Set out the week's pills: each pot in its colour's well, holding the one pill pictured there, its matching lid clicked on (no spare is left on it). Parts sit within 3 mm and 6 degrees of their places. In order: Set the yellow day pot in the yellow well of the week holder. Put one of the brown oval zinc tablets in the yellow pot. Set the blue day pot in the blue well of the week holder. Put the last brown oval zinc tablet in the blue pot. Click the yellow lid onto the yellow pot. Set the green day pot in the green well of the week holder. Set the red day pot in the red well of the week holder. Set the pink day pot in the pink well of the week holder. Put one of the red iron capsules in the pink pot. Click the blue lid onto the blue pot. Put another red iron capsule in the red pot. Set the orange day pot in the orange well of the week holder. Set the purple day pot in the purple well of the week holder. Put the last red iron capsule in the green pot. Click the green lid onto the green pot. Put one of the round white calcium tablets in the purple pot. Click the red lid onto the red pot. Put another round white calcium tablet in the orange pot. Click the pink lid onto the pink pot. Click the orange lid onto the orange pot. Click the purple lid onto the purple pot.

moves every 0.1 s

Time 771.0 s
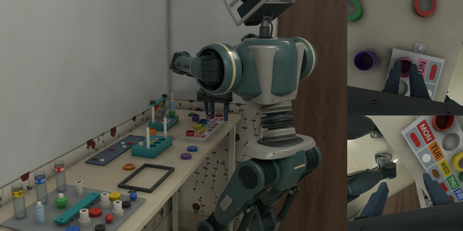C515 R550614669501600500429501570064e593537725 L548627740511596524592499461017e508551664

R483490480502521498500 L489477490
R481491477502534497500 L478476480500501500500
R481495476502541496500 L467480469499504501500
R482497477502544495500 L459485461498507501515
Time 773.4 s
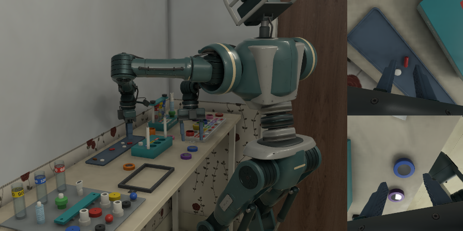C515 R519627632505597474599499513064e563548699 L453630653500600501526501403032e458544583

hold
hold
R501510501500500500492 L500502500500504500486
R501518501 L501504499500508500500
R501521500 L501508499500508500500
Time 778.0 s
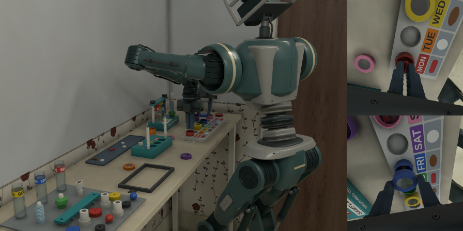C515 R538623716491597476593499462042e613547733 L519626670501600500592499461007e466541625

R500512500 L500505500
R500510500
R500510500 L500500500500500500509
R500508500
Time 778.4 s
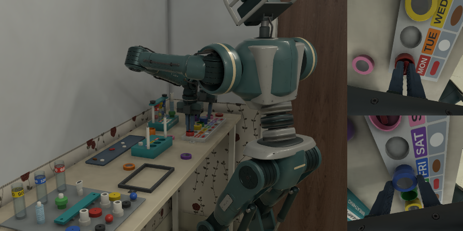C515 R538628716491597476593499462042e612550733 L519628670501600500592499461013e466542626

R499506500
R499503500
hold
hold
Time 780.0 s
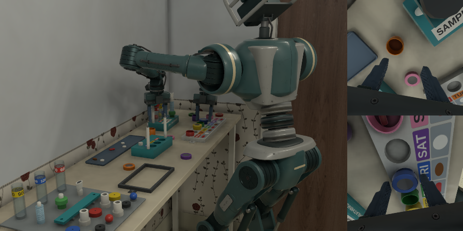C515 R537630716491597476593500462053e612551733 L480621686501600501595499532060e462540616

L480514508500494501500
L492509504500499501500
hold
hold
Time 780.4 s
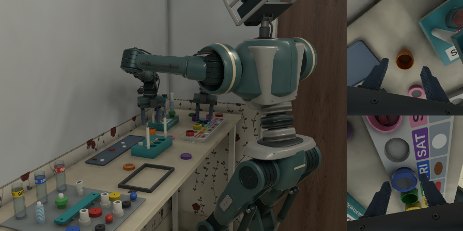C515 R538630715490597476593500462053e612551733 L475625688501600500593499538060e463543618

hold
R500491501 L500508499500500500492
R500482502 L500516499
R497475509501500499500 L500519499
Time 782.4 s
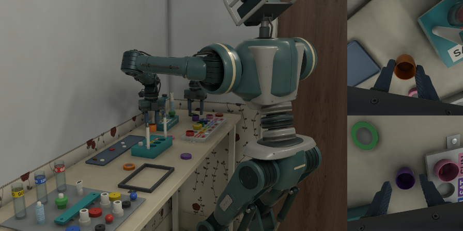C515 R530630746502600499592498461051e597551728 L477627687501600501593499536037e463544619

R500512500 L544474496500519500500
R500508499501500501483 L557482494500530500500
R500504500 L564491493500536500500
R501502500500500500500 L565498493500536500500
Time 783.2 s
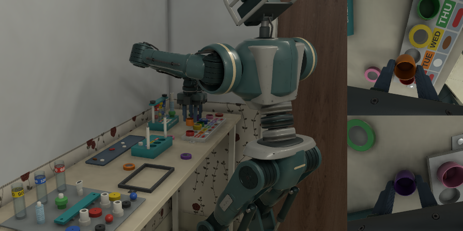C515 R530634746501600499592499461037e597553728 L521621682501600500593500462037e470539633

L511505499
hold
hold
hold
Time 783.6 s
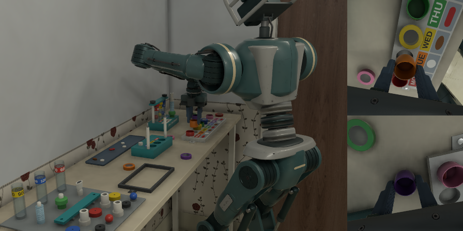C515 R530634746501600499592499461037e597553728 L524622682501600500592499462037e471540634

R500494500 L499508500e501501502
R500486499 L499514500
R503478495 L499516500501500500500
R507475488 L500513500
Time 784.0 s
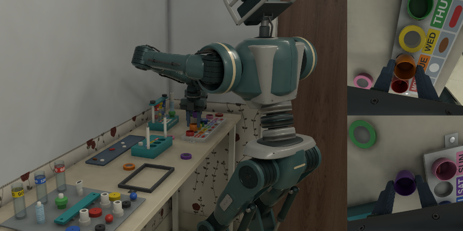C515 R531628745501600500592499461037e598550729 L524627682501600501592499462037e472542635

R513475478 L500511499
R519480469e523477507 L500511500
R523492467 L500509500
R523501471 L500506500500500500510
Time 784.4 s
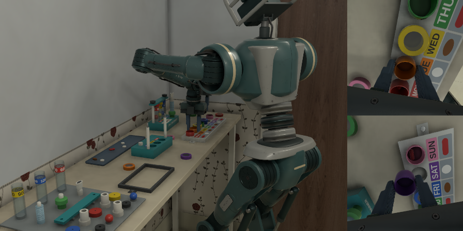C515 R538621732501600500592499461037e607541732 L524631681501600501592499462039e472545636

R518506480
R512505488
R506503494
hold
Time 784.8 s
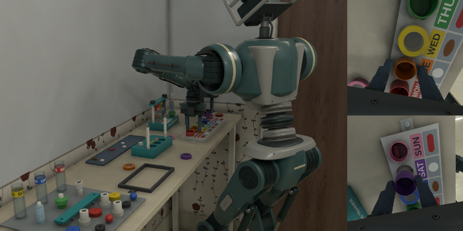C515 R543623728501600500592499461037e611541733 L524632681501600501592499462047e472545636

hold
hold
hold
R499508500 L500492500
R499514500 L498484499
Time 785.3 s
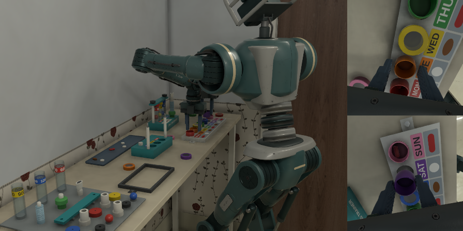C515 R543625728501600499592499461037e611541733 L524630681501600501592499462047e472545636

R500516500 L487476496500501500500
R500512500 L473473491500503500500
R500512500 L458476484499508500500e480483460
R500511500 L448481480499513500485e480487453
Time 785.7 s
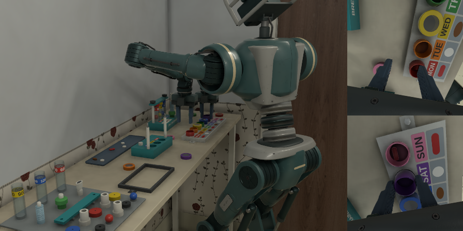C515 R543630728501600499592499461037e610545733 L511620677501600501589500454047e466538625

R500509500 L442489477500518500500e481493447
R500506500500500500510 L441495475500521500500
L442501474500523501500
L443505472499523501500
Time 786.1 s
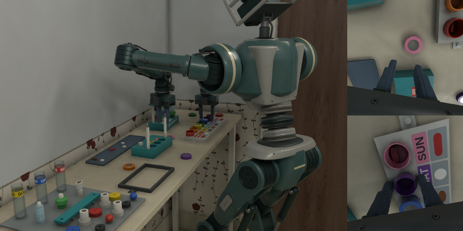C515 R543632728501600499592499461047e610546732 L486618667501600502572501430032e459538603

L444507470499523501500
L445509468500523500500e499505458
L447511466500524500500e501506460
L448512465500523501500
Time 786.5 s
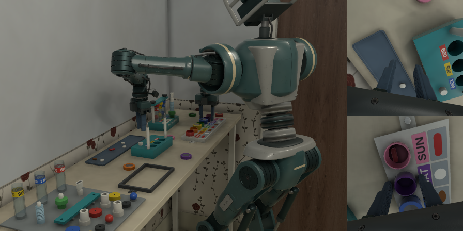C515 R543632728501600499592499461047e610546732 L463622654501600501545501411032e458541585

L449513464499523501500
L451514464499521500500
L454513465500517500500
L459512468500512501500
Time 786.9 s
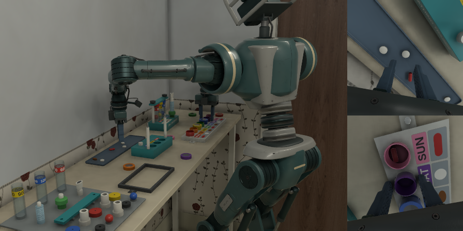C515 R543632728501600499592499461047e610546732 L443628639500600501520501402032e460545572

L470508477500507501500
L481505486
L491502494
hold
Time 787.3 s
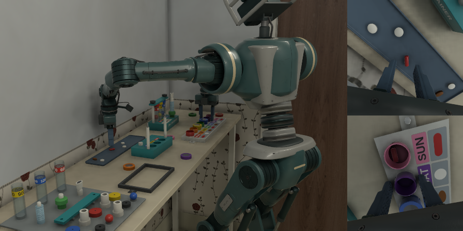C515 R543632728501600499592499461047e610546732 L436630634500600501516501401032e461546568

hold
hold
R500491500 L501507499500500500485
R499482502 L502514498
R496475511501498500500 L502515498
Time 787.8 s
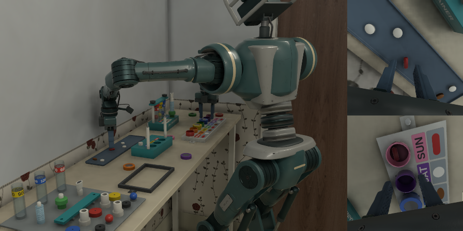C515 R542629728501600499592499461047e610544733 L436632633500600501516501401032e461547569

R493475522502493499517 L500511499
R487480539506482498500 L500508500
R481488553510470498500 L500505500500500500480
R478497561512464499500
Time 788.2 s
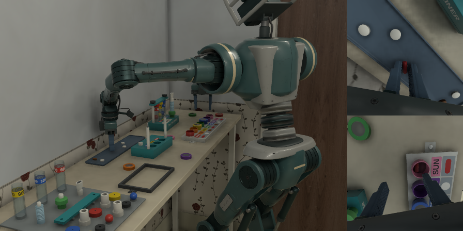C515 R538621743502600507599499485064e606542731 L436636633500600501516501401010e460548570

R478505562512462500500 L500501500
R479511558512466502500 L500501500500500500497
R481514551510472503500
R486515537506483502500
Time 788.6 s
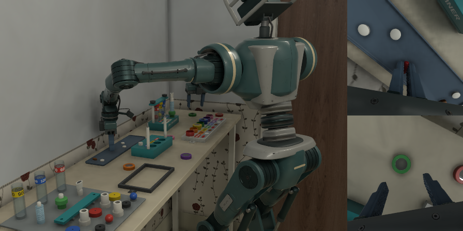C515 R529624767493598521595499532064e599548729 L436636633500600501516501401007e460548570

R492513522503493501500
R496508509
hold
hold
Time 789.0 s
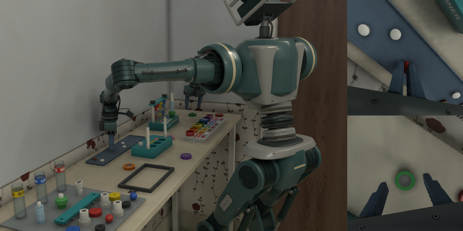C515 R527628773491597523593499538064e595553727 L436636633500600501516501401007e460548570

hold
R499509500500500500492 L501492500
R498518499 L503483502
R498521499 L512475511500499500500
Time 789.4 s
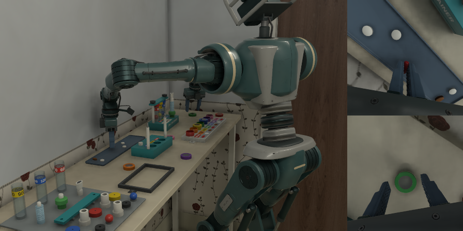C515 R527632772491597523593499538056e594555727 L437632634500600501516501401007e461547569

R499517500 L524473520500497500500
R500512500 L538475529500493500500
R500508500500500500477 L547480536500489500500
R500504500 L551485539500485500500
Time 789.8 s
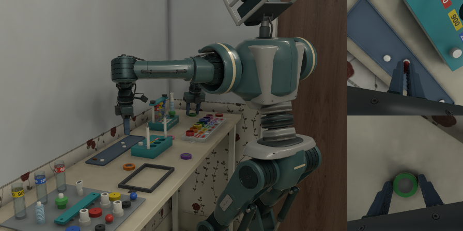C515 R527637773492597523593499538043e593558725 L454622646499600501527501404007e460545573

L552489540500482500500
L553492540500480499500e495491543
L553494540500480499500e497491547
L553496540500480499500e501492553
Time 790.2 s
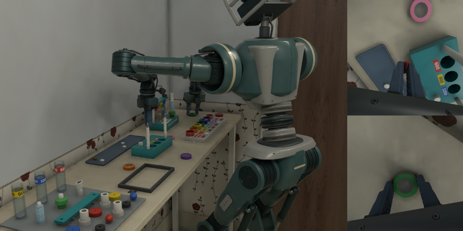C515 R527637772491597523593499538042e593559725 L476619663500600501553500415007e458542590

L553498541501480500500
L553500541501479500500
L553501540500479499500
L553502540500479499500e518500557
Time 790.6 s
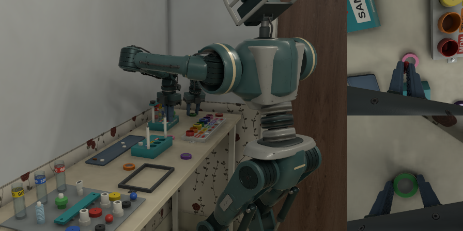C515 R527637772491597523593499538042e593559725 L499619679501600500575500434007e461541614

L553504540501480500500e523501556
L553506540501481500500e529503556
L552507540500482500500
L549507538500486500500
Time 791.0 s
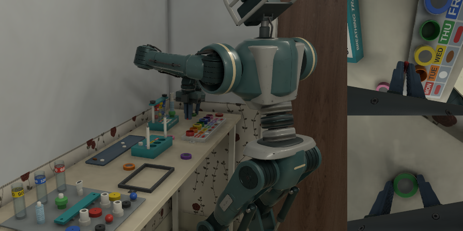C515 R527637772491597523593499538042e593559725 L521621695501600500590500456007e473542637

L545508534501491500500
L532508525
L520507516501499499500
L508504507
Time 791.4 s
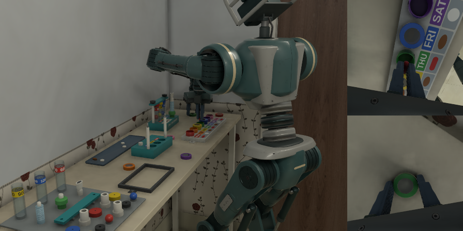C515 R527637772491597523593499538042e593559725 L533624704501600501592499461007e485546650

L502501502500500500500
hold
hold
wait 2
L499507500
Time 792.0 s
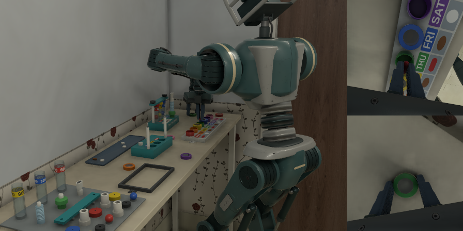C515 R527637772491597523593499538042e593559725 L533624705501600500592499461007e485546651

L499512500
L500511500
L500505501
hold
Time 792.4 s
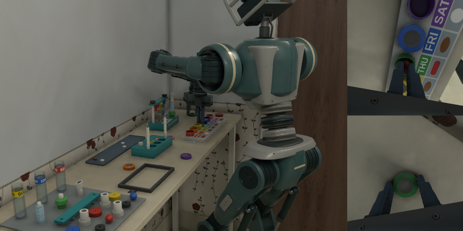C515 R527637772491597523593499538042e593559725 L533628705501600500592499461007e486548651

L500501500500500500509
hold
L500500500
hold
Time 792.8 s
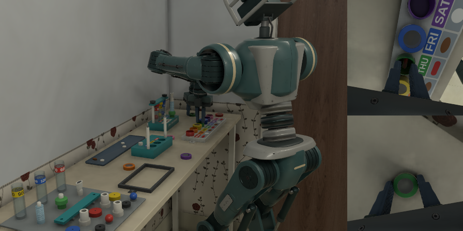C515 R527637772491597523593499538042e593559725 L533628705501600500592499461016e486548651

hold
hold
hold
R500493500 L500491500
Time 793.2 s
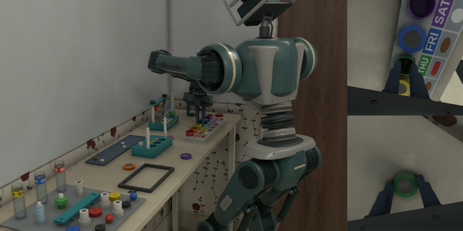C515 R527637772492597523593499538042e593559725 L533628705501600500592499461016e486548651

R500484498 L498482499
R501472490500501500500 L488476493500501500500
R502466479500504500500e515468509 L475476484500504500500
R503466464500511500500 L460479476500512500500
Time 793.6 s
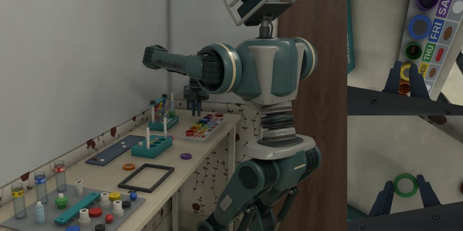C515 R527625766492597524594500534042e597550728 L526618701501600501590500457016e481543646

R505472452500517500500 L450484470500520500518
R507479445500522500500 L445490467500528500500
R508485442499524499500 L444494466500533500500e470494449
R508491441499525499500 L444497466499535500500e475496449
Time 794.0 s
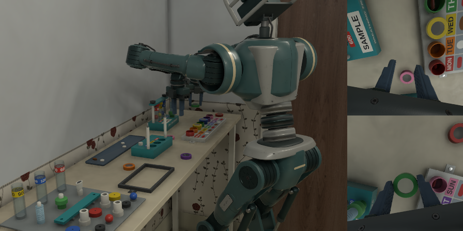C515 R530617744500597525600499503042e600538729 L503614687501600502566501425034e467540627

R507496440499525499500 L444500466499536500500e479498448
R506501439500524500500 L444503467500536501500
R506505439500523500500 L444506467500536501500
R506508444499519500500 L444509467499536501500
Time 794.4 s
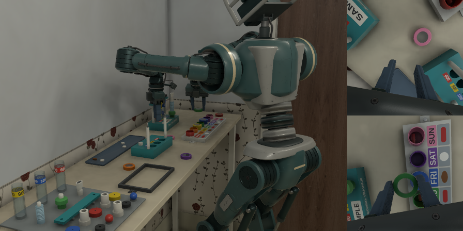C515 R532617719508596525596500471042e594535726 L479616674500600502520502402034e459541605

R505509452499514500500 L445513467499536500500
R504510466 L446516467499535500500
R502508480500503499500 L447518468500533501500
R501505491 L450521470500526501500e500507477
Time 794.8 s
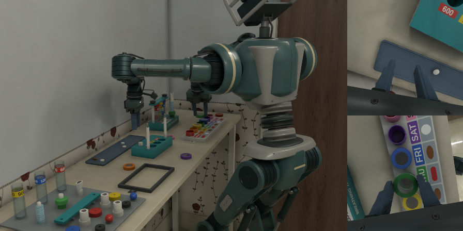C515 R533620706511596524592499461042e589536723 L457622660500600501473501404034e458545589

L456522474500518500500
L469518482500509500500
L482514489500504501500
L492507496
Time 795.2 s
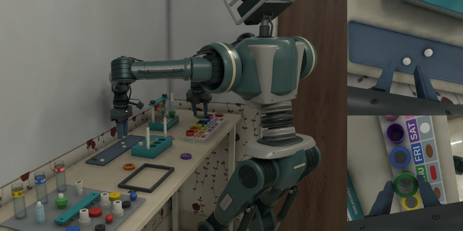C515 R533621706511597524592499461042e588536722 L445630654500600501461501408034e458547584

hold
hold
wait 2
R500506501 L501506499500500500491
R500512502 L501513498
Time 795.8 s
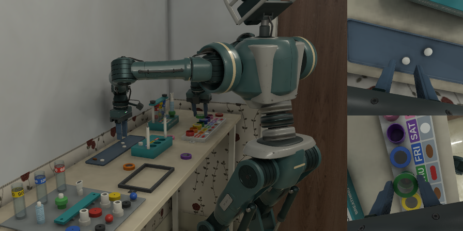C515 R533621706511597524592499461042e588537723 L445630654500600501461501408032e458548584

R500515501499500500500 L501515498
R499513500 L500511500
R500511500500500501500 L500507500
R500510500 L500505500500500500487
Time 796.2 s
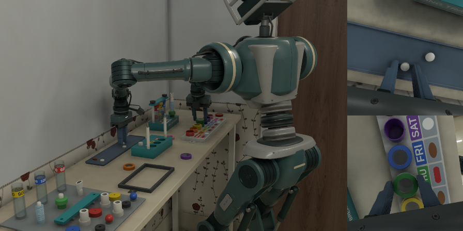C515 R533627706511597523592499461042e587540723 L445635653500600501461501408025e458549585

R500508500
R500506500
hold
hold
R500506500
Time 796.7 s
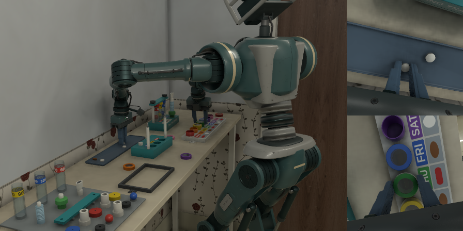C515 R533629706510597523592500461042e587541722 L445636653500600501461501408015e458550585

R500510500
R500513500
R500516500 L499501501
hold
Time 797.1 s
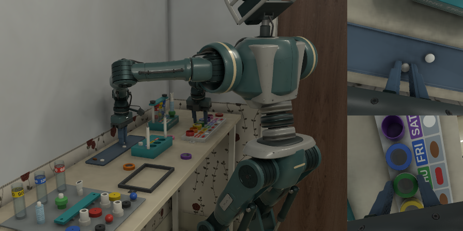C515 R533630706511596524592500461043e586542722 L445636653500600501461501408015e458550585

R500514500
R500508500
R500503500499500500511
R500501500
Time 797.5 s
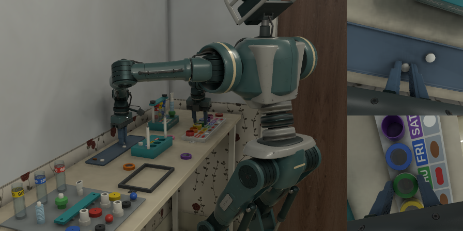C515 R533630706511597524592499461047e586542722 L445636653500600501461501408015e458550585

R500498500
R500497500
hold
hold
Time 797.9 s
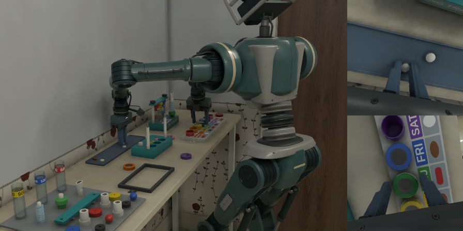C515 R533630706511597523592499461053e587542722 L445636653500600501461501408015e458550585

R500491500 L500493500
R501482502 L502484502
R505476511500498500500 L510477508
R510475522499495500500 L520475516499501500500
